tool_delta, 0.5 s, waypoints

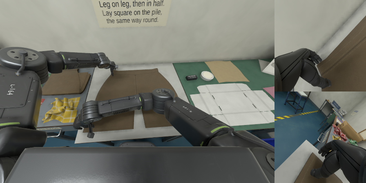R -270 513 114, 0 100 0, -100 0 -5, 48, tips 13 9 105, 18 70 106, 3 69 105, -10 70 102, -23 72 92. L -186 513 534, 0 100 0, -6 0 -100, 57, tips 13 -4 105, 18 -74 106, 3 -74 105, -10 -75 102, -23 -76 91. Base. Head 0 56. Camera 1336, 0 83 56, 100 0 0

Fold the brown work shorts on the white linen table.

R501500525500500500501t500499500i500500500m500501500r500500500l500501500 L500500529500500500499t500500500i500500500m500500500r500500500l500500500 B500500500 E499500
